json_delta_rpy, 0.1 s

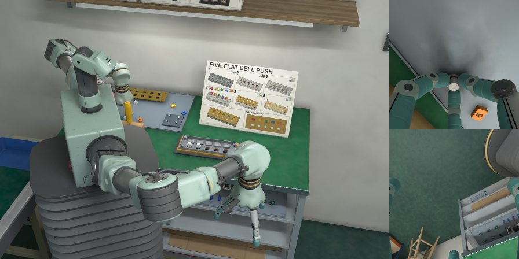R 383 -437 277, 0 0 -100, 0 100 0, 142, tips 0 -82 147, 71 41 147, -71 41 147. L 188 539 25, 0 0 -100, 49 87 0, 14, tips 0 15 146, 13 -7 146, -13 -7 146. Base. Camera -16 -1226 1254, 24 76 -60, 95 -30 0

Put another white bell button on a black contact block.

{"left": {"position": {"x": 0.0, "y": 0.0, "z": 2.6}, "grip": 0.00}}
